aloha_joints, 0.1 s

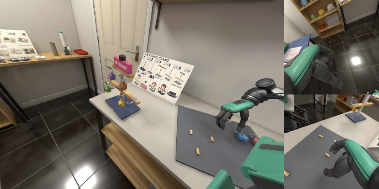R joints 100 120 -87 85 127 -106 -72, 196 -573 901, -35 18 -92, 63 78 -8, 58, tips 15 10 124, 24 83 125, 6 83 125, -10 40 66, -21 39 60. L joints 96 141 -39 126 115 -85 35, 253 463 1118, 11 -17 -98, -82 -57 1, 96, tips 15 12 123, 21 -106 124, 4 -106 125, -13 -107 122, -28 -104 102. Torso joints 162. Base. Head -31 23. Camera 184 -48 1220, 68 -47 -56, -50 -86 12
[1.670, 2.463, -0.675, 2.207, 2.015, -1.476, 0.610, 1.00, 0.015, 0.012, 0.123, 0.021, -0.106, 0.124, 0.004, -0.106, 0.125, -0.013, -0.107, 0.122, -0.028, -0.104, 0.102, 1.751, 2.097, -1.515, 1.491, 2.219, -1.851, -1.253, 0.60, 0.015, 0.010, 0.124, 0.024, 0.083, 0.125, 0.006, 0.083, 0.125, -0.010, 0.040, 0.066, -0.021, 0.039, 0.060, 0.162, 0.000, 0.000, 0.000, -0.541, 0.396]

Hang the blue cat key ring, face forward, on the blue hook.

[1.668, 2.462, -0.674, 2.208, 2.014, -1.475, 0.612, 1.00, 0.015, 0.012, 0.123, 0.021, -0.106, 0.124, 0.004, -0.106, 0.125, -0.013, -0.107, 0.122, -0.028, -0.104, 0.102, 1.733, 2.052, -1.520, 1.228, 2.198, -1.899, -1.453, 0.60, 0.015, 0.010, 0.124, 0.023, 0.084, 0.125, 0.006, 0.082, 0.125, -0.010, 0.040, 0.065, -0.021, 0.039, 0.059, 0.161, 0.000, 0.000, 0.000, -0.541, 0.397]
